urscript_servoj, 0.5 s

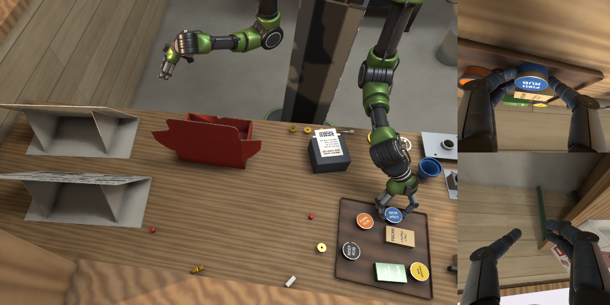R joints 39 -10 120 -48 -91 -66, 328 -564 83, 31 -50 -81, 86 51 1, 39, tips 0 -29 146, 12 28 147, -12 28 146. L joints 16 3 99 -44 -78 -72, 548 438 26, 49 20 -85, -38 93 0, 46, tips 0 30 144, 12 -34 146, -12 -34 147. Torso joints 677. Base. Camera 1082 138 1057, -44 -25 -86, -42 91 -4
servoj([0.6881, -0.1685, 2.0906, -0.8463, -1.5945, -1.1550]) # right
rq_move(176) # right
set_thumb([0.000, -0.029, 0.146]) # right
set_index([0.012, 0.028, 0.147]) # right
set_middle([-0.012, 0.028, 0.146]) # right
servoj([0.2742, 0.0468, 1.7199, -0.7706, -1.3696, -1.2491]) # left
rq_move(162) # left
set_thumb([0.000, 0.030, 0.144]) # left
set_index([0.012, -0.034, 0.146]) # left
set_middle([-0.012, -0.034, 0.147]) # left
set_torso([0.677])
set_base([0.000, 0.000, 0.0000])

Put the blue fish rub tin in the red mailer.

servoj([0.6889, -0.1688, 2.0910, -0.8459, -1.5940, -1.1554]) # right
rq_move(177) # right
set_thumb([0.000, -0.029, 0.145]) # right
servoj([0.2755, 0.0561, 1.7905, -0.7607, -1.4267, -1.3066]) # left
rq_move(192) # left
set_thumb([0.000, 0.006, 0.137]) # left
set_index([0.012, -0.017, 0.142]) # left
set_middle([-0.012, -0.009, 0.140]) # left
set_base([0.000, 0.000, -0.0002])
